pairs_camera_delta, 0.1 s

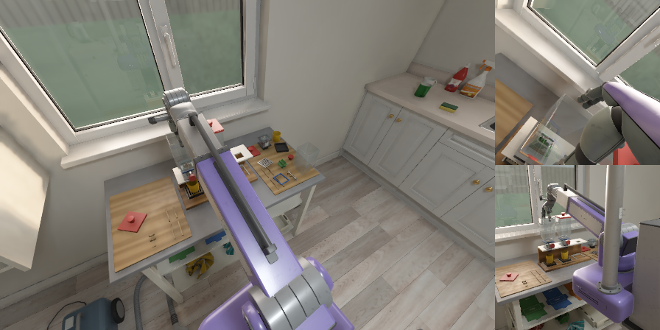R -285 -118 812, -1 71 70, -48 -62 62, 93, tips 15 -9 122, 24 104 119, 6 104 123, -8 29 68, -17 31 61. Base. Camera 874, 0 -71 -71

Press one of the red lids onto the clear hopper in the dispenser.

position x=+0 y=-15 z=-16 thumb thumb_x=+0 thumb_y=-1 thumb_z=+0 index index_x=+0 index_y=+1 index_z=+0 middle middle_x=+0 middle_y=+1 middle_z=+0 ring ring_x=-1 ring_y=+2 ring_z=+6 little little_x=+0 little_y=+1 little_z=+7 | base forward=+0 left=+0 turn_left=+0.0
